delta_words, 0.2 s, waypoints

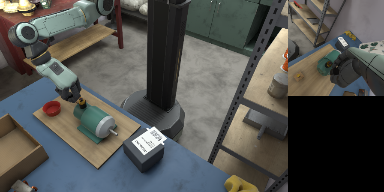R -297 585 609, -15 98 8, 90 17 -40, 23, tips 20 35 148, 31 77 150, 7 78 150, -14 52 67. Base. Camera 771, 0 70 72, 100 0 0

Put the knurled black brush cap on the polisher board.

R left 36 down 6 near 8 tipnear 1 cw 27 tipright 1 close 14t503518495i498488496m500492497r500500500 B499500500
